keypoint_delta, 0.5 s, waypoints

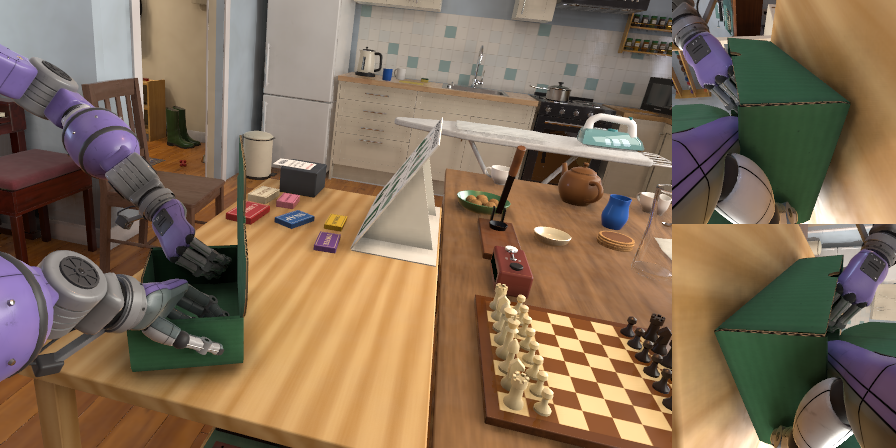R -123 407 551, 79 60 10, -15 4 99, 4, tips 12 36 123, 21 55 123, 5 56 123, -12 56 121. L -169 407 765, 78 60 19, -22 -2 98, 4, tips 11 -34 124, 21 -53 123, 3 -53 124, -12 -53 121. Base. Camera 1230, 4 36 93, 99 -11 0

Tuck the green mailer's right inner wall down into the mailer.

R498500503500500506501499497t502524490i499490496m500497499r500496498 L500499498501501494499500502t503471488i499508496m501506497r501504499 B502529476
